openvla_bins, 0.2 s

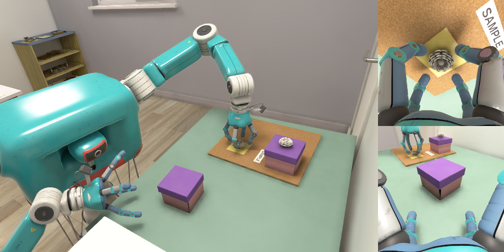R -153 167 695, 95 -15 26, 22 95 -23, 126, tips 0 -97 107, 98 0 107, 0 73 123, -73 0 123. L 183 50 923, 10 84 54, 88 18 -44, 56, tips 0 35 123, 35 0 123, 0 -35 123, -34 0 123. Base. Camera 589, -10 -84 -53

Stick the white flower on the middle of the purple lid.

128 128 128 128 128 128 255 128 128 128 128 128 128 128 128 128 128 128 128 129 135 132 128 128 128 114 128 128 128 128 128 128 128 128 128 128 128 128 128 128 128
